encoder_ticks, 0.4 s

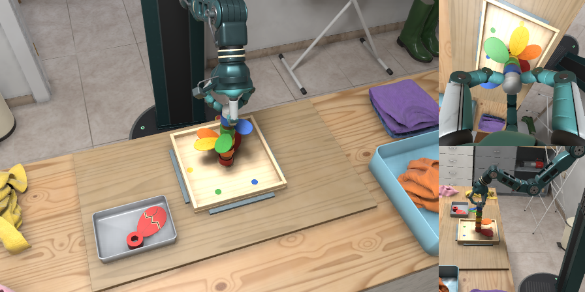R joints -9 34 83 -8 -77 -169, 613 69 231, 0 0 -100, -100 5 0, 30, tips 0 -23 137, 21 12 137, -20 11 137. Torso joints 827. Camera 1278 -95 966, -61 13 -78, 18 98 3
1945,2431,2989,1958,1171,122,30,0,-23,137,21,12,137,-20,11,137,827

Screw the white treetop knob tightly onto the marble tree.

1897,2474,2907,1709,1075,515,13,0,-15,132,9,5,129,-9,5,129,827
